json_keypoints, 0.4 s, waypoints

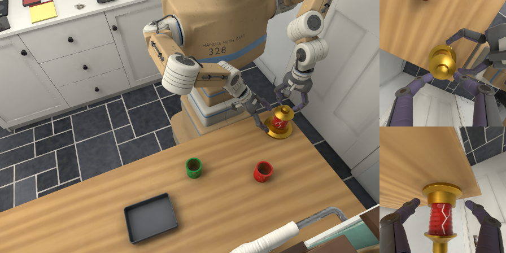R 390 28 48, 44 55 -71, -77 63 0, 93, tips 0 -55 146, 0 55 147. L 422 67 154, 0 1 -100, -88 -48 0, 41, tips 0 30 146, 0 -28 146. Base. Camera 811 -465 860, -53 19 -82, 41 91 -5
{"right": {"points": [336.7, -37.8, 133.3, 433.6, -8.1, 47.9, 346.3, 63.4, 48.2], "thumb": [0.0, -54.7, 145.9], "index": [0.0, 54.7, 146.8]}, "left": {"points": [422.0, 65.9, 273.6, 395.1, 52.3, 153.6, 448.4, 81.0, 153.6], "thumb": [0.0, 29.6, 145.9], "index": [0.0, -27.5, 146.5]}, "base": [0.0, 0.0, 0.000]}

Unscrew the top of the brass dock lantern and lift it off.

{"right": {"points": [363.1, -6.1, 117.9, 452.0, 30.6, 32.8, 381.1, 88.6, 33.0], "thumb": [0.0, -47.2, 145.8], "index": [0.0, 43.5, 146.7]}, "left": {"points": [422.4, 66.9, 251.0, 394.7, 54.6, 130.9, 449.8, 80.7, 131.0], "thumb": [0.0, 27.3, 146.3], "index": [0.0, -26.2, 146.8]}, "base": [0.1, -0.1, 0.000]}
